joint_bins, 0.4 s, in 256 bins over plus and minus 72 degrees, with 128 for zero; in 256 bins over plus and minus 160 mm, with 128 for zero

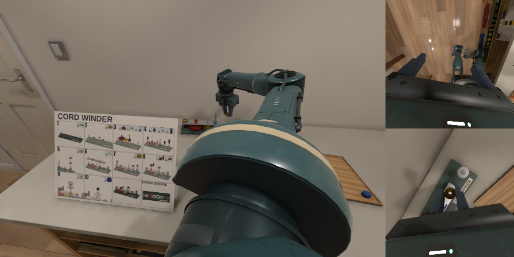R joints 61 105 -76 63 -94 76 76, 184 -804 114, -12 -28 -95, -91 41 0, 26. L joints -3 124 33 118 -47 96 -138, 306 294 338, 0 0 -100, 0 -100 0, 110. Torso joints 347. Base. Head -66 34. Camera 66 -81 493, 34 -75 -56, -91 -41 0

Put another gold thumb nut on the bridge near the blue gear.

127 125 124 125 131 123 127 37 128 128 128 128 128 128 128 255 128 128 128 128 128 128
